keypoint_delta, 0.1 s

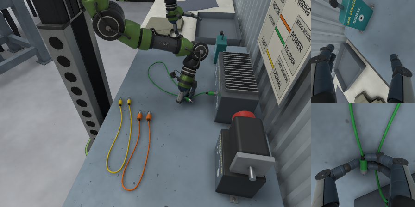R 116 644 656, 6 100 7, 60 -9 79, 11, tips 0 -15 129, 12 11 131, -12 15 131. L 168 500 1070, 71 71 -3, -69 68 -23, 126, tips 0 75 145, 12 -74 147, -12 -74 147. Base. Camera 645, -3 71 70, 100 4 0

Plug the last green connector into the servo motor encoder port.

R499501500507500508494502490t500512493i500493495m500490495 L500500500 B500500500
